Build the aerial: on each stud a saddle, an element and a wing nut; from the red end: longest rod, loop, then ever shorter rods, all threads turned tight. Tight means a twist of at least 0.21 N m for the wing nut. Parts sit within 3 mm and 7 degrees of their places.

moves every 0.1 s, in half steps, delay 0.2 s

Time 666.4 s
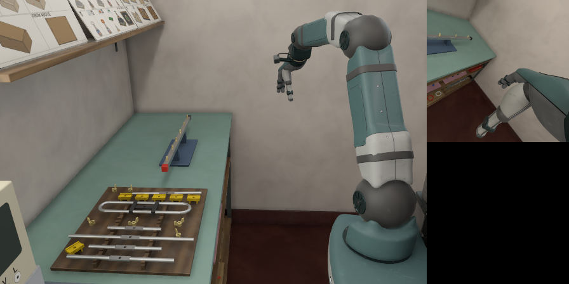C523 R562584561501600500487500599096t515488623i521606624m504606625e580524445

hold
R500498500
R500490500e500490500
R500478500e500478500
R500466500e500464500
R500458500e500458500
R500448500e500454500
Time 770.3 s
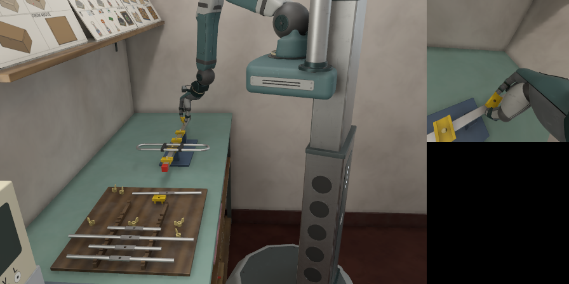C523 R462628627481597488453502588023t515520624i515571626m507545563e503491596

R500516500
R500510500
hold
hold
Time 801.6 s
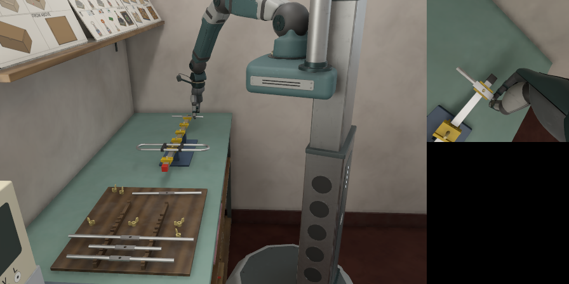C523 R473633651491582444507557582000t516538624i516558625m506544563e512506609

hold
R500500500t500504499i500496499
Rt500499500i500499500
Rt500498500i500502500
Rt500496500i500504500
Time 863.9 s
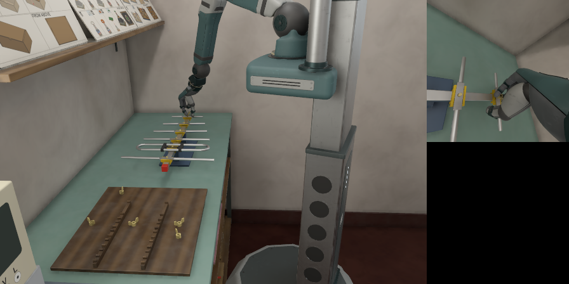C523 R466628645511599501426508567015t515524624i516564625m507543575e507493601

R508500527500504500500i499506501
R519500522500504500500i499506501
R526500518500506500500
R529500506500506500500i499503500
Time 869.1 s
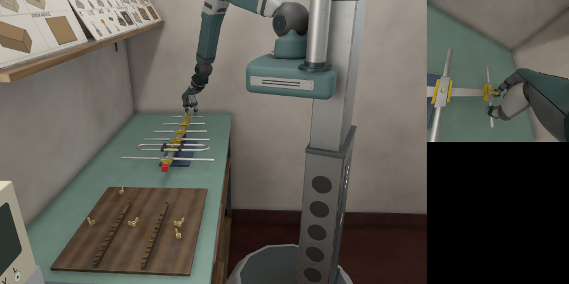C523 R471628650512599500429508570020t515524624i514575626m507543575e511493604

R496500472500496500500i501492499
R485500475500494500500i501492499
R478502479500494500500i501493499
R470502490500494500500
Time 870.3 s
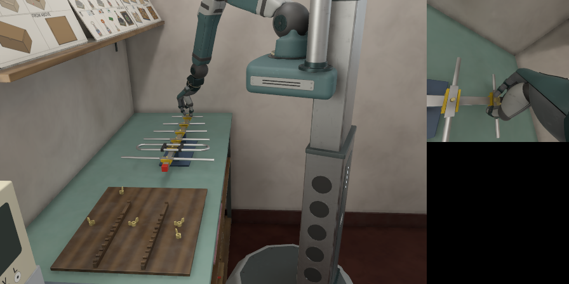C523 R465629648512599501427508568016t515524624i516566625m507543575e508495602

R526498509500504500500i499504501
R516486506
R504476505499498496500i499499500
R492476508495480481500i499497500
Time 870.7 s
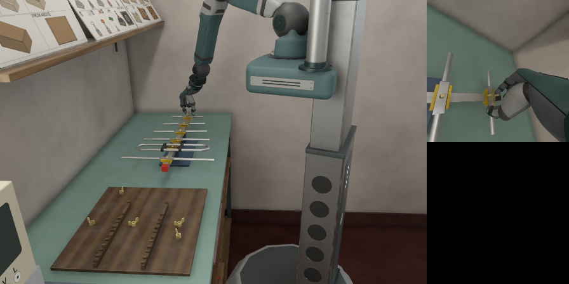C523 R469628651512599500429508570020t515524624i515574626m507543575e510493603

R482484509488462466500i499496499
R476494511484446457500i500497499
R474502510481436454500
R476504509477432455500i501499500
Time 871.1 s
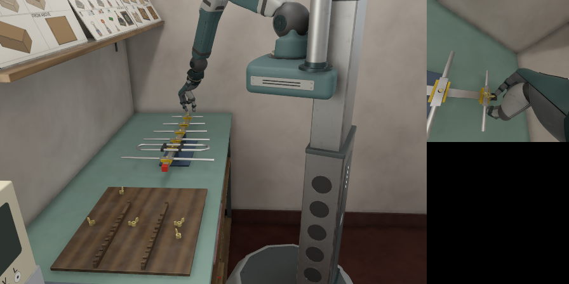C523 R467624653527596498420524555018t515524624i514571626m507543575e508494603

R477502508474434460500
R481502505477444469500
R487502504481458478500
R494502502489478489500
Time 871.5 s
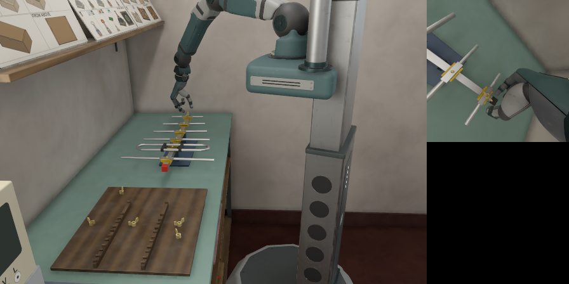C523 R463624655554584503416554509018t515524624i515570625m507543575e504510603

R500500500495492495500
hold
hold
Rt508507500i504497500
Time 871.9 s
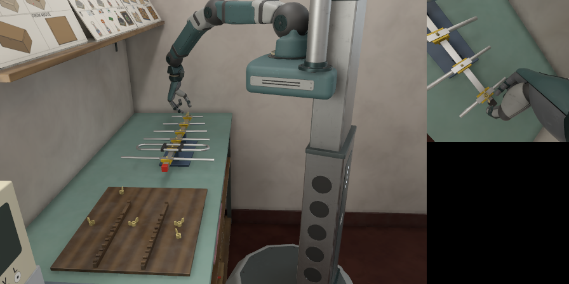C523 R462624655560580506420560493018t515524624i515570625m507543575e503515603

Rt516511500i505482495
Rt516509500i504480494
Rt514505499i502481493
Rt512502498i500487494
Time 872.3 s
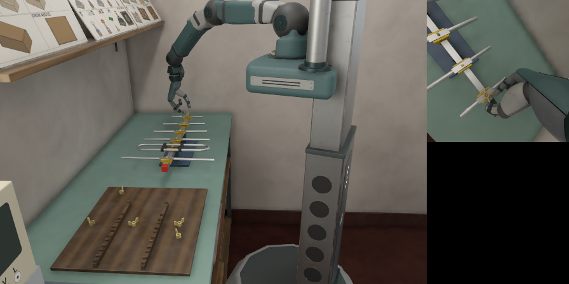C523 R462624655560580506420560493005t526531625i520559623m507543575e503515603

Rt511501498
Rt509500498
Rt505500499
hold
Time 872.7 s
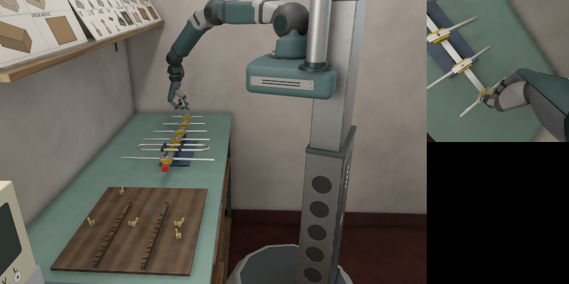C523 R462624655560580506420560493000t542534623i520542616m507543575e503515603

hold
R498512501500492500500
R498522501500482500500
R498530499500480500500
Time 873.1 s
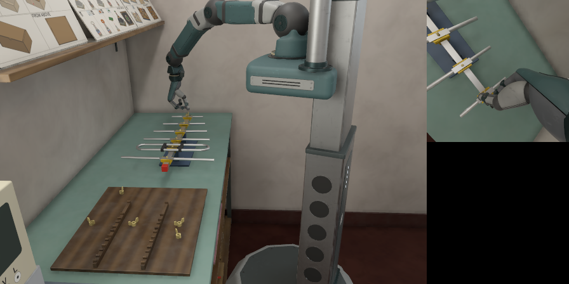C523 R462624655560580506420560493000t545534622i520542616m507543575e503516603

R498528499500484500500
R499524498
R501518502500502500500
R506510507500536500500
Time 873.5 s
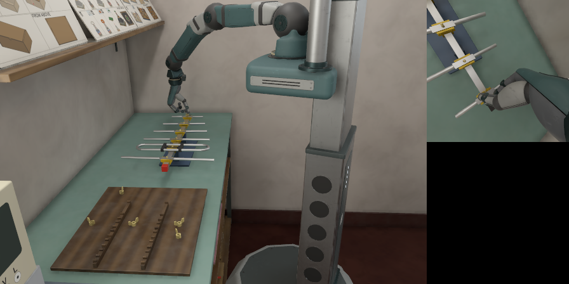C523 R462630655559580513422560483000t545534622i520542616m507543575e502521603

R511504511501570502500
R514500513501588502500t500501500
R518500512500592500500t501503499i499498500
R519500507500592500500t501504499
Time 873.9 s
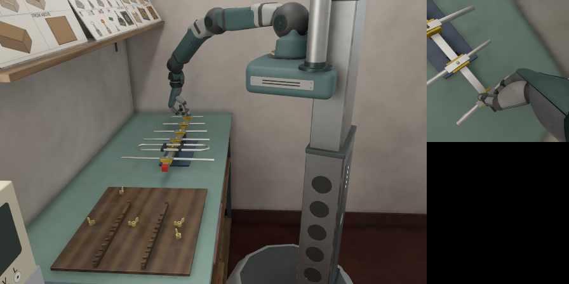C523 R464632656559580489421560515000t545533622i520542616m507543575e504524605

R520500505500594500500t501506498i500497500
R519500501500594500500t501507498
R518500499500592500500t500508498
R515500496500584500500
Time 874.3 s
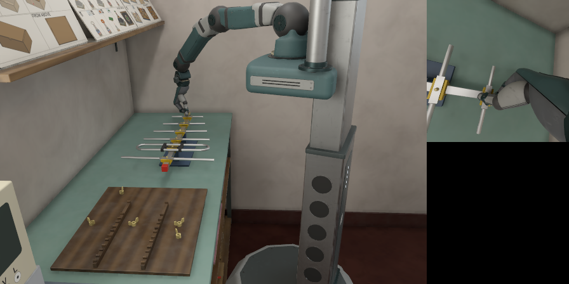C523 R467632656540580455447560560000t547535621i520541617m507543575e508520608

R513500494500576500500
R511500495500564500500
R507500496500548500500t498498501i500501497
R503500497500528500500t497497501i499503499
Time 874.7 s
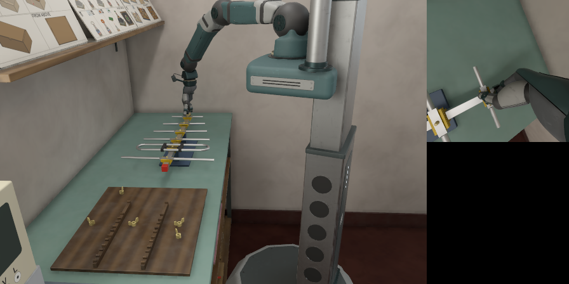C523 R469632654513580441482560578000t547535622i520541617m507543575e510514609

Rt501498500i499503499
Rt502500499i500501500
Rt501503499i500498500
R502500499500506500500t501505498
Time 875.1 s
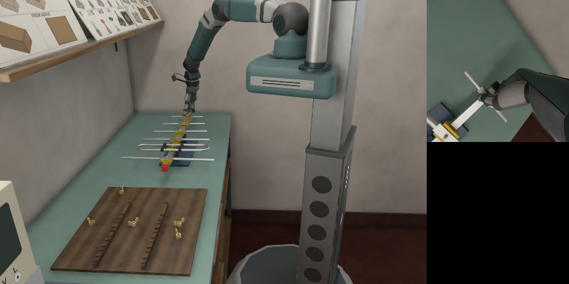C523 R469632654503580440496560580000t546532622i520544616m507543575e510513609

R505500495500536500500t501507498
R509500489500570500500t500508498
R510500485500588500500t500511497i501499500
R507500481500592500500t499514496
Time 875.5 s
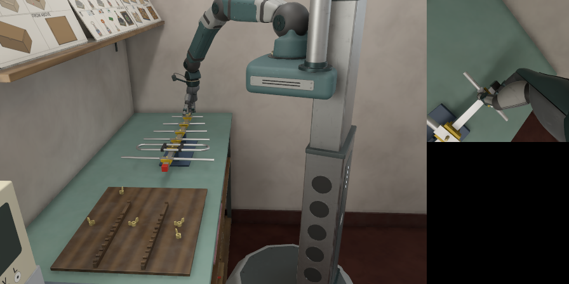C523 R469632653493580440509560580000t548533621i520542616m507543575e511510609

R503500482500592500500t499517495i500497500
R500500484498590499500t498519494i499496499
R496500485498584499500i499494498
R496502485499578498500t498518494i499493496
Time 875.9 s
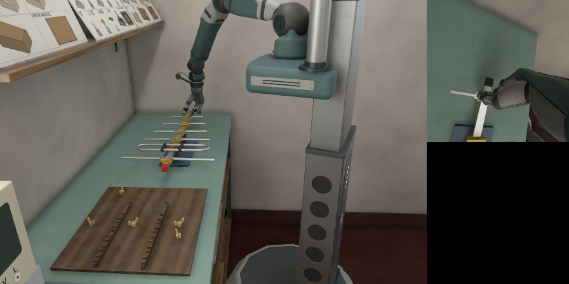C523 R469632650459580457554560559000t548534621i521543617m507543575e511504608

R496502487500564500500
R495502491500550500500
R495502495500530500500t496505500i500497497
R496502499t497509498i500496495
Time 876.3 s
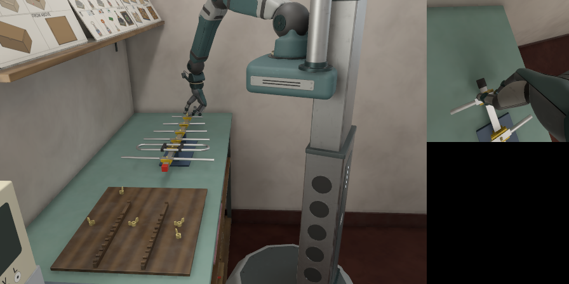C523 R468632648442580483577560523000t548530622i521543617m507543574e509501606

Rt499514495i499494494
Rt499519493i498492493
R496500501500508500500t498524492i497489493
R494502493500544500500t498527491i499488494
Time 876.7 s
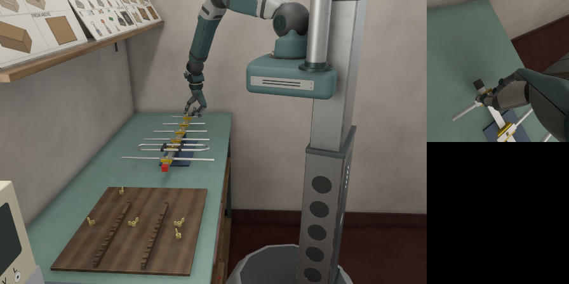C523 R468632648441580486578560518000t546530622i521544616m507543575e509501605

R488502487500576500500
R489502489500562500500t500508499i500497500
Rt501513497i500496500
Rt500520495i500494499
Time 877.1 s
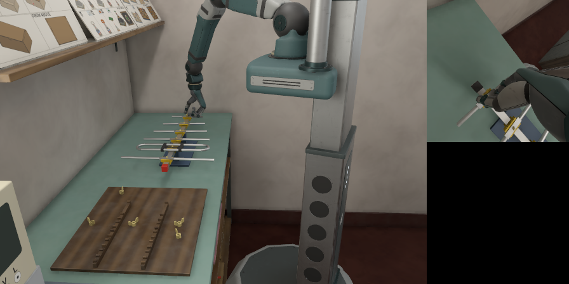C523 R467631647440580506579560492000t544528623i520543616m507543575e507500604

R494502500500502500500t499527492i499493498
Rt497533489i499491497
Rt496537486i501488493
R498504501500494500500t497533488i500490494
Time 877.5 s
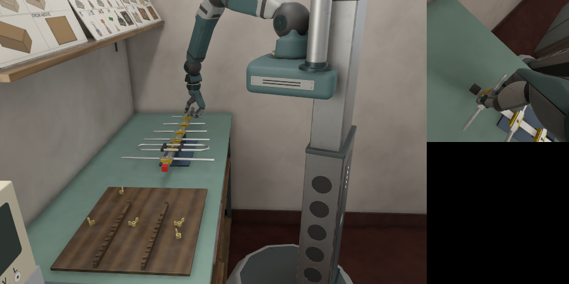C523 R467631647440580509579560488000t543528624i519544618m507543575e507500603

R502498508500454500500t499510498i499495497
R508486512500416500500t500498500i499500499
R510464512500414500500t500495500i500500499
R505448505502434501500i500501500
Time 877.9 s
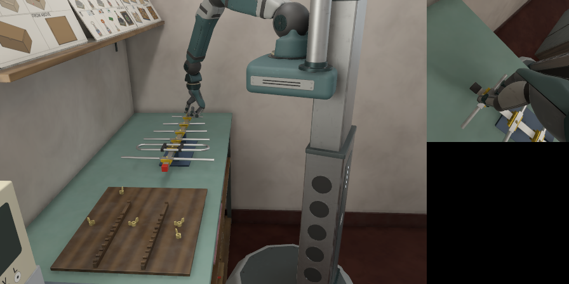C523 R467631648440580496580560504000t544532623i519545619m507543575e508499605

R489462468505448505500t489497502i499506504
R469486428508450506500t482501502i498510506
R458500394512444507500t484503501i497512505
R452500381515438510500t486504500i498509503
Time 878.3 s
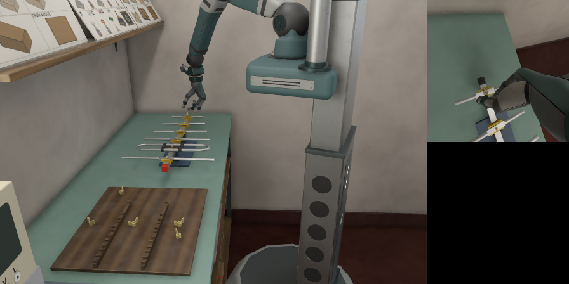C523 R465623641448580469566561545005t534527625i518550622m507543575e509492601

R450500375515434510500t489503499i499506501
R450500375515434510500t491502499i499504501
R448502373515432510500
R447500372517432510500t498501500
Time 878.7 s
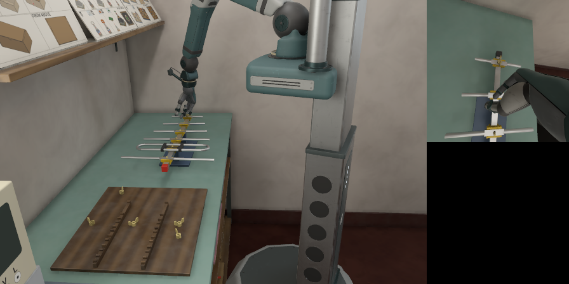C523 R457623619457580458538558572005t519531625i516559625m507543575e500486590

R447500370517430510500
R446500368518430512500
R446500368518430512500
R446500366518430512500
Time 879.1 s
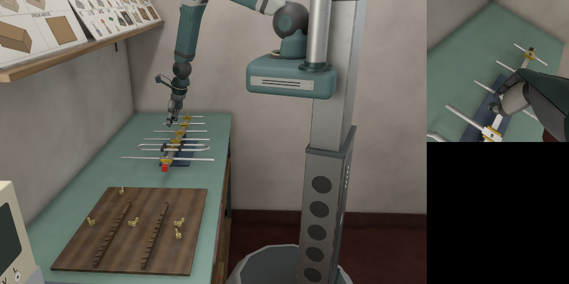C523 R446623590477584451489548587005t516532624i516561625m507543575e492484576

R445500364518432514500
R445500364518432514500
R447500363518432514500
R447502363521432515500
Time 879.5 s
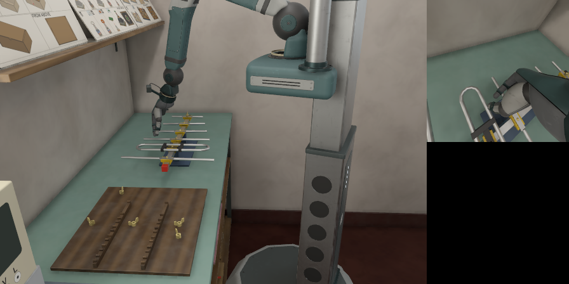C523 R436624564493589456444533576005t516532624i516561625m507543575e486485560

R448504361519434517500
R450506360519436517500
R450510360520438519500
R452518366520440519500
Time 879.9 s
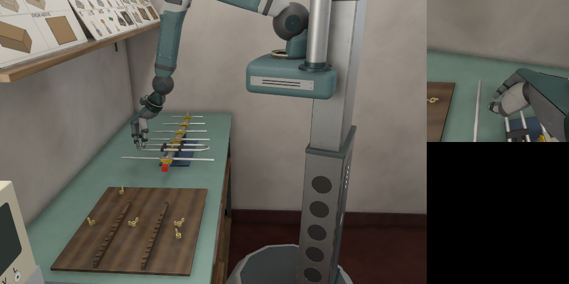C523 R426624538502595469412516545005t516532624i516561625m507543575e482488543

R458532381518448518500
R467544403515460515500
R481550439508476508500
R492544471504490505500
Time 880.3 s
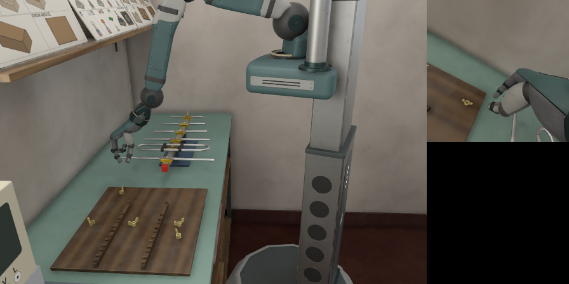C523 R418629517500598481401503513005t516532624i516561625m507543575e479497529

R498528492
R499512498
hold
hold
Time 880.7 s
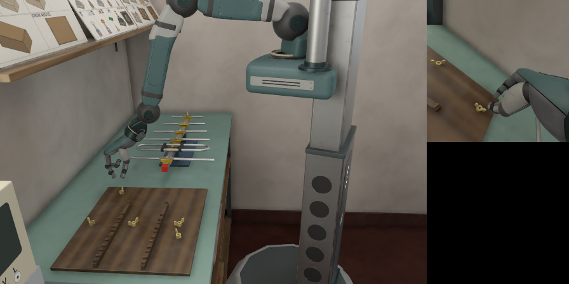C523 R416637512499599484400500505005t516532624i516561625m507543575e477504527

R504508499
R508520498
R510532499500500500500
R512538499
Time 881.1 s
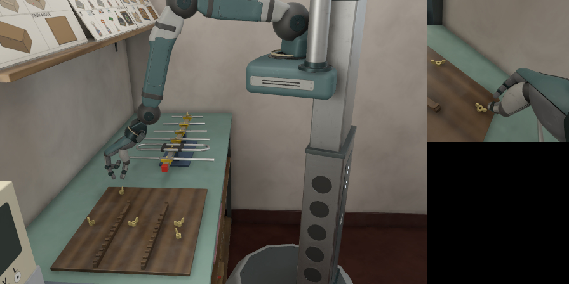C523 R416639511498599484400499506005t516532624i516561625m507543575e477505527

R510536499
R504530499
R500520500
R502514499
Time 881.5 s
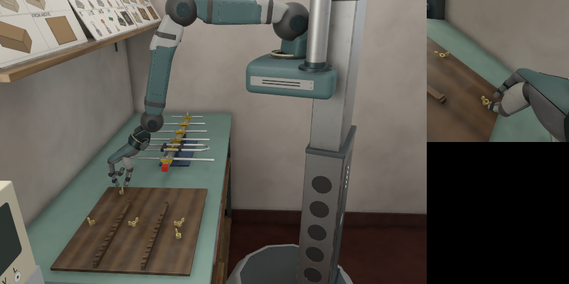C523 R418646511499599483400499505005t516532624i516561625m507543575e476511527

R500506500
hold
hold
Rt499505500i500495500
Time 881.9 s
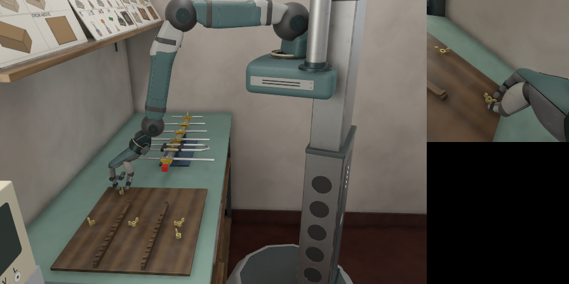C523 R418648511499599483400499505005t516532624i516561625m507543575e476513526

hold
Rt500505500i501495500
Rt500505500i501494500
Rt500505500i501495500
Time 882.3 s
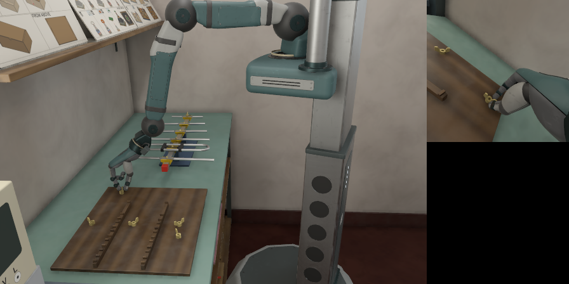C523 R418648511499599483400499505000t515537625i516556626m507543575e476513526

Rt500505500i501495500
Rt501504498i501495498m500500499
Rt501509496i501490496m500500497
R500498500t502514494i502487494
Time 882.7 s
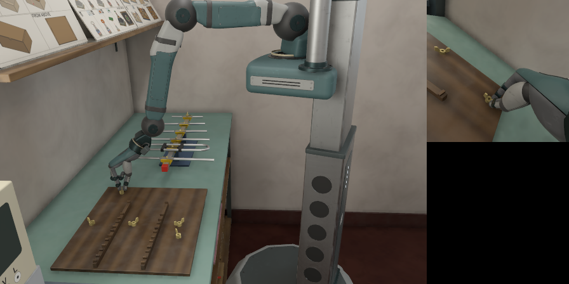C523 R418647511499599483400499505000t515538625i517552626m507543574e476513526

R500488500t501514495i501492496m500500497
R500474500t501509497i500498498m500500497
R500450500t501508498i500499499m500500497
R501428504t501509497m500500497
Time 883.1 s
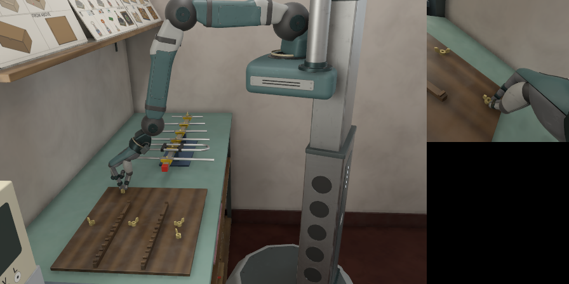C523 R418645511499599483400499505000t515537625i517550625m507544570e476511527

R509410524500506500500m500500497
R520406550499510498500t502511497i501498499m500500497
R534430584499516498500t502512496i501496498m500500497
R544460610500522500500t502513495i501495497m500500497
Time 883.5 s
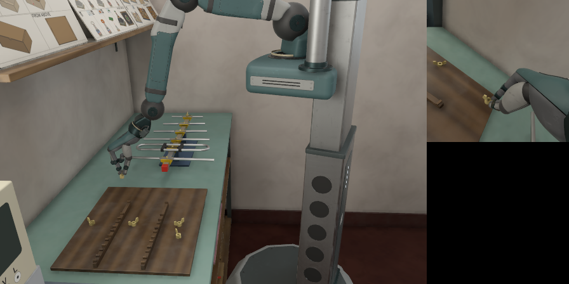C523 R421626518498599483401499510000t515538625i517551625m507544566e480494530

R548482626500526500500t502514495i501493497m500501498
R549492630500528500500t502515494i501492496m500501498
R551498631501528498500i501491496
R550500631502528499500t502515495
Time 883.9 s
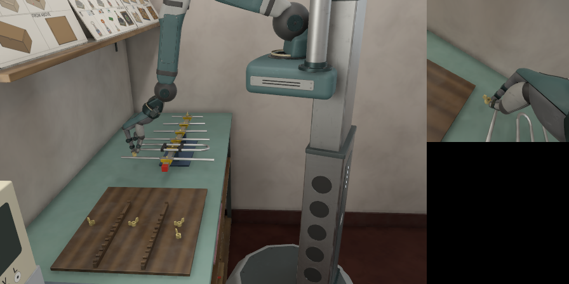C523 R431623542494598483404499528000t515538624i517550625m507545563e482486543

R550500633502530499500i502492496
R552502633500532500500
R552500633500532500500
R550500633502532499500
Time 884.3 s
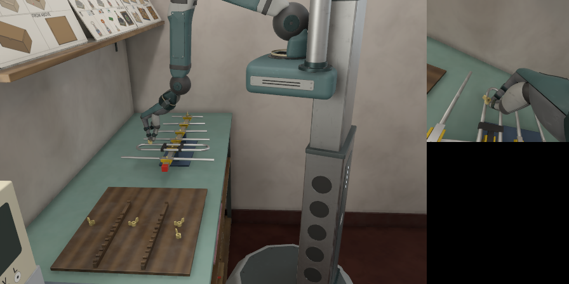C523 R440622565492598485411499545000t515538624i518550625m507545563e485484559

R551500635502532499500
R553502635500532500500
R553502635500532500500
R552502633502532499500
